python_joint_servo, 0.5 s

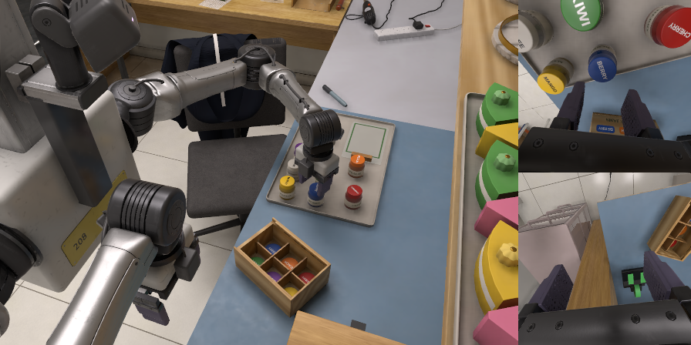R joints 109 40 -77 129 -63 99 -87, 340 -130 303, 0 0 -100, 0 100 0, 94. L joints 71 65 -72 116 84 -94 -68, 452 334 101, 0 -1 -100, 89 -46 0, 50. Torso joints 213. Camera 592 -395 877, -26 66 -71, 94 34 -3
right.servo_j([1.894, 0.695, -1.350, 2.252, -1.103, 1.733, -1.517])
right.gripper.move(0.094)
left.servo_j([1.239, 1.135, -1.258, 2.025, 1.458, -1.638, -1.183])
left.gripper.move(0.050)
torso.move(0.213)

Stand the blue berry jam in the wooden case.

left.servo_j([1.231, 1.168, -1.254, 1.996, 1.450, -1.627, -1.243])
